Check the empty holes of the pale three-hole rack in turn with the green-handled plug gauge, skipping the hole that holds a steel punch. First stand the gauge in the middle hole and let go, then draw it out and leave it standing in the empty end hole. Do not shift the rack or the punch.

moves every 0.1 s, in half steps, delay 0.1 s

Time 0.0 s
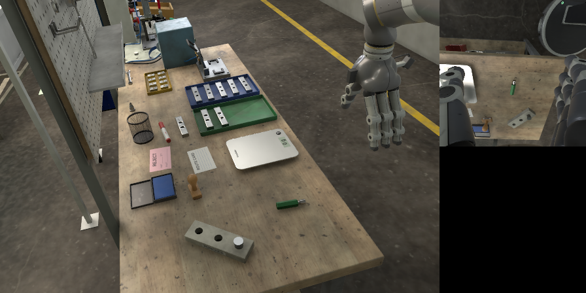C538 R579631432500600500524500403152t500408676i530590678m500590678r470590678e571533338

hold
Ri500503499r500503499
Ri500513494r500513494
Ri500520490r500520490
Ri500528482r500528482
Ri500522485r500522485
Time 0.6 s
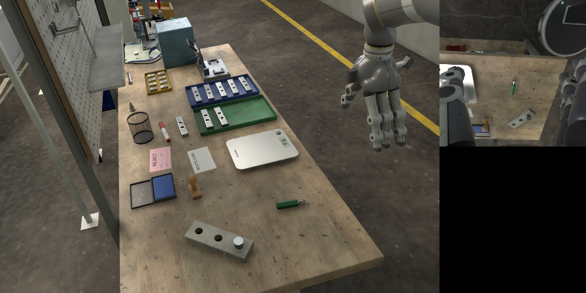C538 R579631432500600500524500403152t500408676i530605672m500590678r470605672e571533338

Ri500515489r500515489
Ri500508494r500508494
hold
Rt500501500m500499500
R496502499499492502500t500509500m500491500
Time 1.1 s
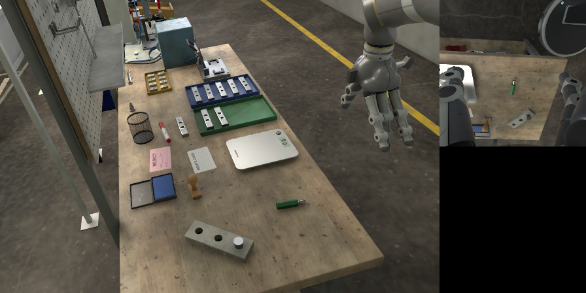C538 R579631432500600500524500403152t500407676i530624657m500590678r470624657e571533338

R487508497497478505500t500512500m500488500
R478514493495464505500t500511500m500489500
R469520492494450508500t500509499m500490499
R463524491492442508500t500508499m500489499
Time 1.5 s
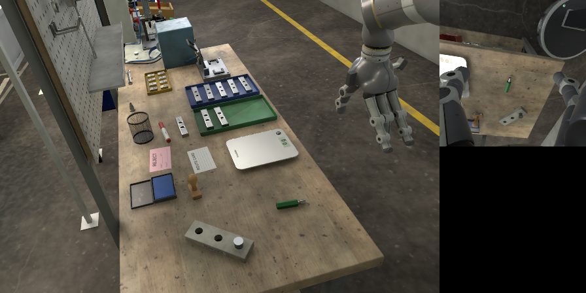C538 R576633431497600497539499408137t500418676i530624658m500579679r470624658e572533339

R458526490490438509500t500507500m500489500
R456528489489436507500t500507500m500488500
R456528491489434505500t500507500m500488500
R456530489487436505500t500507500m500488500
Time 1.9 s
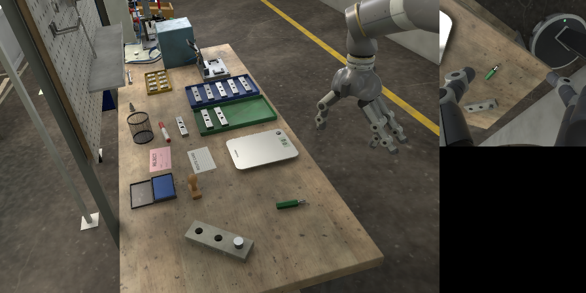C538 R567638429495599488577496436117t500426676i530624658m500566678r470624658e574536344

R456530489486436504500t500508500m500488500
R456530489486434502500t500508499m500488499
R454530489485434500500t500509500m500488495
R454532489487436497500t500510500m500488489
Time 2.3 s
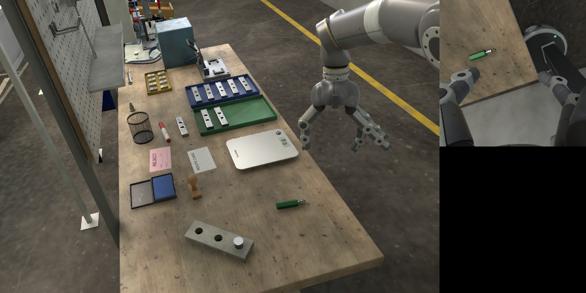C538 R558645426502597477598494482094t500434676i530623658m500551678r470623658e571543350

R453534487488436495500t500510500m500486483
R453534485488436493500t500510500m500489487
R453534487490436492500t500509500m500497493
R453536487490436492500t500511493m500497498e466538503
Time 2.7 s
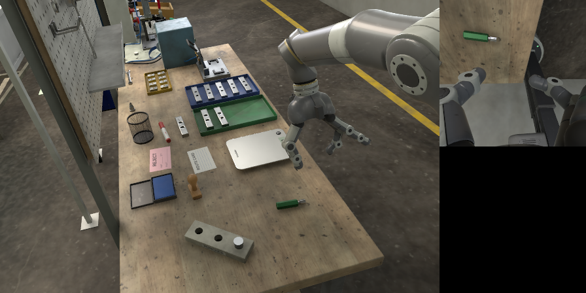C538 R548652423519594472594491532066t500445676i530623658m500534662r470623658e564553355

R455536487491434490500t500512489
R457538486493434489500t500512485
R457540484495436487500t500511487
R461542485496436486500t500508497i500499500m500493497r500499500
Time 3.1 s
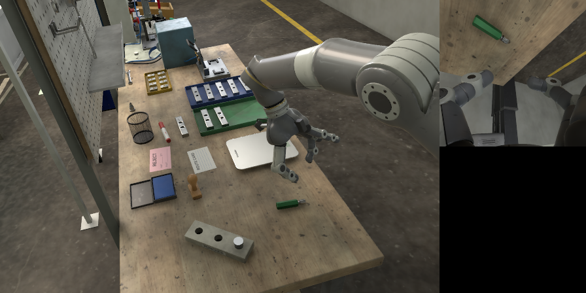C538 R538660421538590480566489575049t500459667i530623658m500532660r470623658e555561354

R463544487499436488500t500497503i500501499m500500499r500501499
R467544486501438487500t500499499m500501500r500502498
R472544487503440487500t500500496
R479542489504448491500t500503495
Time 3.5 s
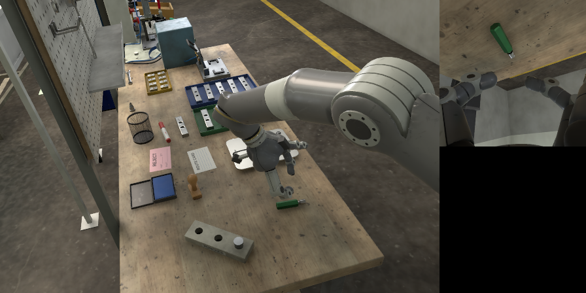C538 R531670419552585500522486597043t500463663i530621660m500529659r470621660e546566347

R485538491502458493500t500502499i500502498m500495498r500502498
R491532496501474496500t500506499i500498502m500487495r500499501
R495530497t500502499i500502498m500498500r500503497e496512501
R498524501t500500499i500504496m500505502r500505496e502510506
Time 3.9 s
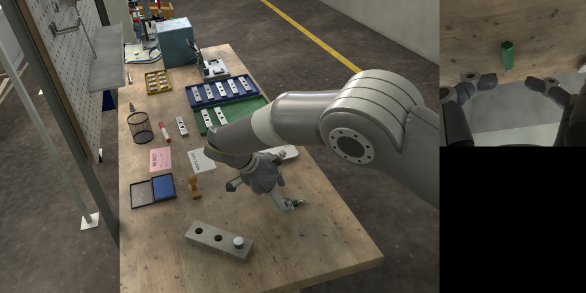C538 R527678417554582519489485598037t500466658i530621660m500526658r470621660e541566341

Ri500504496e501504504
Rt500499500i500504496
R499498498i500505496r500501499
Ri500503497
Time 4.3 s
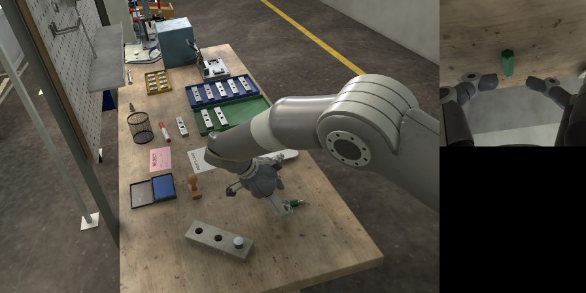C538 R527681417554582519489485598041t500467658i530621660m500530660r470625657e541568342

R500502500i500504497
R500506500i500501499
R498510501502498499500
R498510501
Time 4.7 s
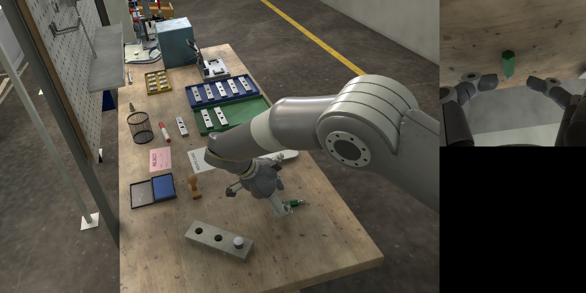C538 R527682417554582519489485598041t500467657i530626656m500531660r470625657e540568342

R499510498
R500508500i500502498
R500510500
R500510500i500503497
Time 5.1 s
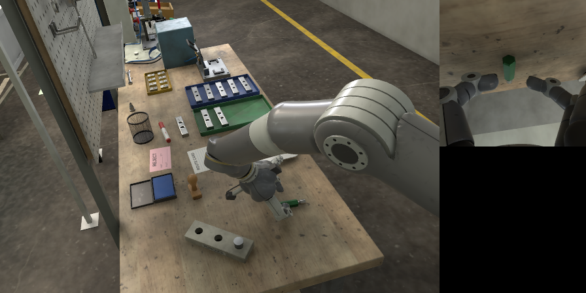C538 R526684417554582520488484598041t500467657i530623659m500531660r470625657e540569342

R500510500
R500508500
R500510500
R500510500
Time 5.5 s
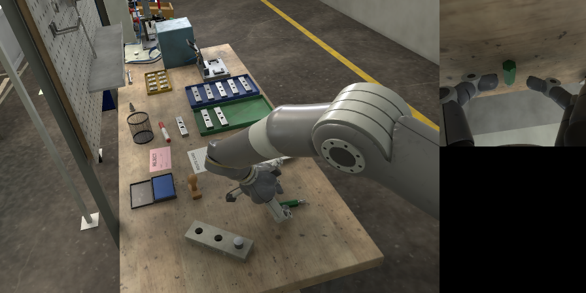C538 R526686417554582520488484598041t500467657i530622659m500531660r470625657e539571342

R500508500
R500506500
R499508498
R499508498
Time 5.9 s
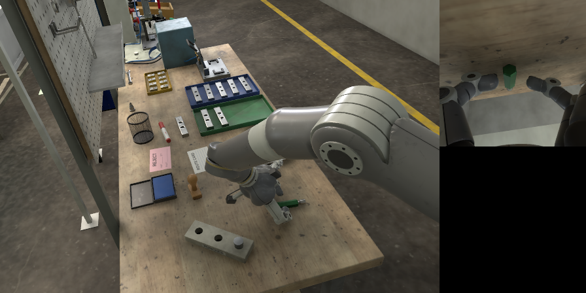C538 R526688417554582520488484598041t500467657i530622659m500531660r470625657e539572343

R500506500
R500506500
hold
R500500500
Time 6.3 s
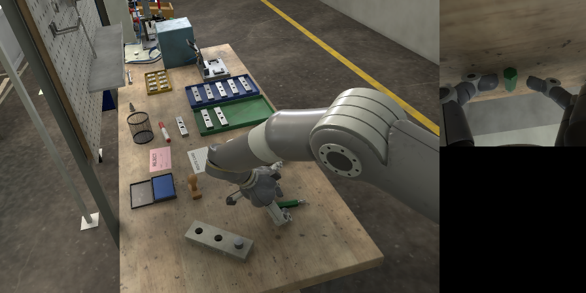C538 R526689417554582520488484598041t500467657i530622659m500531660r470625657e539573343

Rt500499501
Rt500499501
hold
Rt500499501
hold
Rt500502501i500502498m500499500
Rt500505501m500495501
Rm500495500
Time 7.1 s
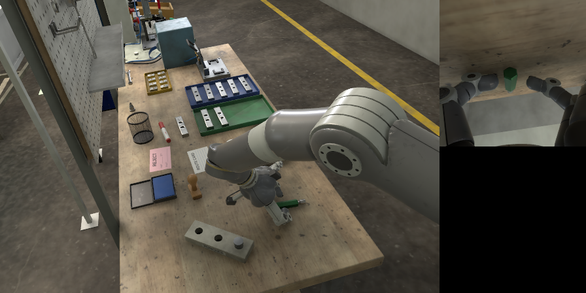C538 R526689417554582520488484598041t500467658i530622659m500531660r470625657e539573343

Rt500505500i500503497m500495500
Rm500495500
Rt500503500m500495500
Rt500498500m500495500
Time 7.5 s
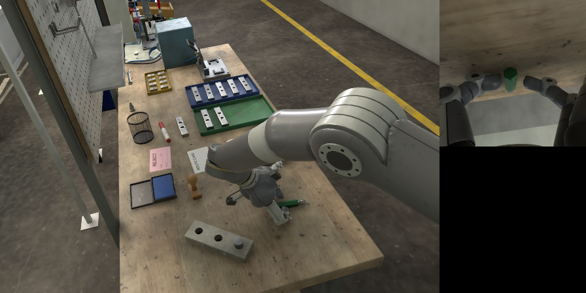C538 R526689417554582520488484598030t500472658i530621660m500525660r470625657e539573343

Rt500497500m500495500
Rm500495500
Rm500495500
Rm500495500
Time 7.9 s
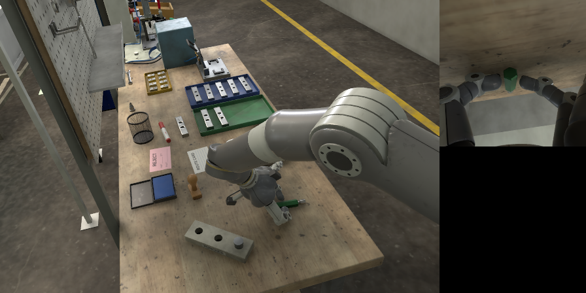C538 R526689417554582520488484598025t500471658i530621660m500519660r470625657e539573343

Rm500495500
Rm500495500
Rm500495500
Rm500495500
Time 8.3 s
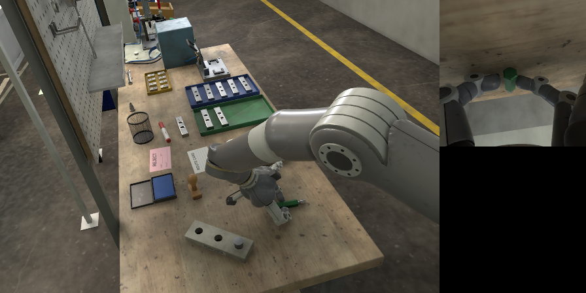C538 R526689417554582520488484598021t500470658i530621660m500514660r470625657e539573343

Rm500495500
Rt500504500m500499499
Rt500506499i500502498m500497498r500496503
Rt500507498i500497503m500496496r500493506
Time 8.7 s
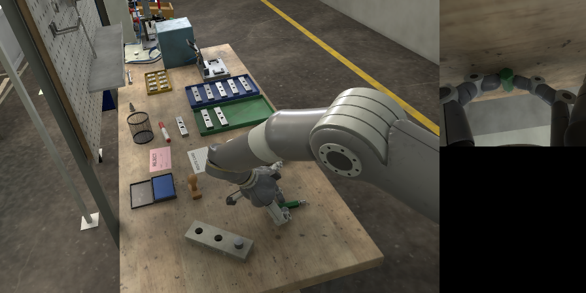C538 R526689417554582520488484598016t500470658i530621660m500510660r470625657e539573343

Ri500493505m500494496r500493506
Rt500505499i500492506m500494497r500492506
Ri500495504r500492506
Ri500494504r500492506
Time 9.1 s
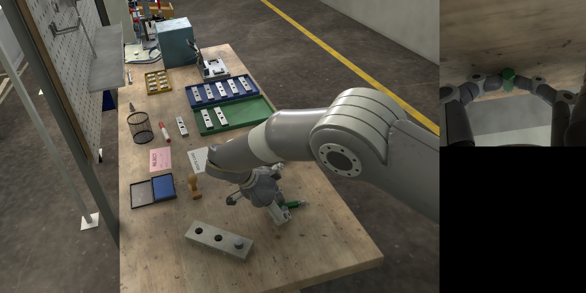C538 R526689417554582520488484598014t500473657i530614665m500511660r470617663e539573343

Ri500497502r500492505
Rt500503499i500499500
Ri500499500
Ri500498501r500497501
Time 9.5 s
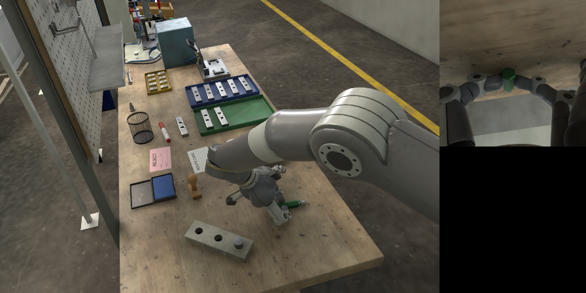C538 R526689417554582520488484598014t500474658i530610668m500511661r470607670e539573343

Ri500496503
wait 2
Rt500504499i500499500m500493496r500500501
Ri500499500m500492496r500498502
Ri500497502m500491495r500495503
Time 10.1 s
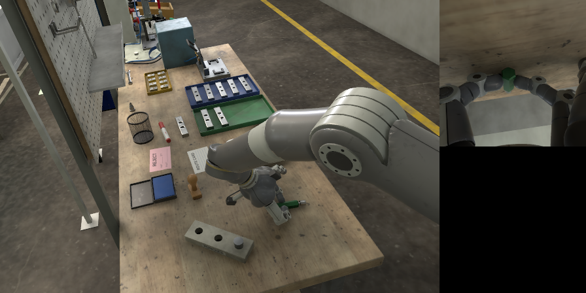C538 R526689417554582520488484598014t500474658i530607670m500511661r470605671e539573343

Rt500505499i500493504r500493503
Ri500492504r500494503
Ri500494503r500495502
Rt500505498i500494503m500490494
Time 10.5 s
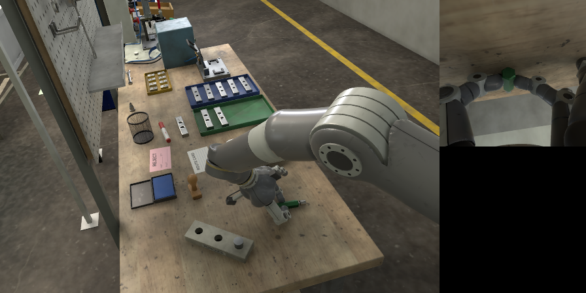C538 R526689417554582520488483598014t500474658i530604672m500511661r470598675e539573343

Rt500506497i500492504m500488493r500498501
R501486498496500501500t500509496i500493503m500484490r500501500
R499466496497500505500t500511495i500493504m500482488r500500501
R492444494497500513500i500494503m500481488
R483428490493502522500t500509497i500496502m500486492r500497501
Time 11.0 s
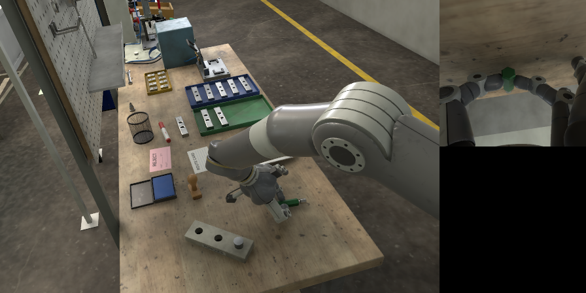C538 R526686417552583520488484598014t500474658i530598674m500511661r470597675e540569342

R476426488493504531500t500508497r500498500
R473434484494504533500t500509496m500485491
R470444479493502535500t500510495m500483489
R465452478493504535500t500511495m500481488
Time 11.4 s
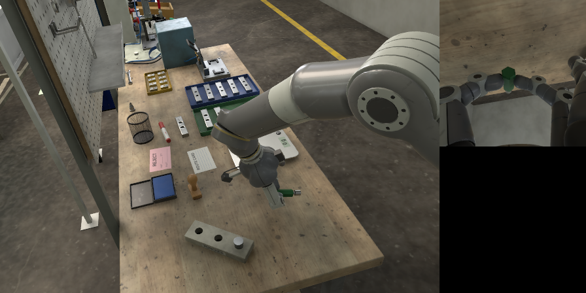C538 R521671414534593516493486599014t500474658i530595676m500511661r470594676e550552340

R465458478495504536500m500480487
R463464479495504536500
R463468477495504536500t500512494
R463474477495502536500
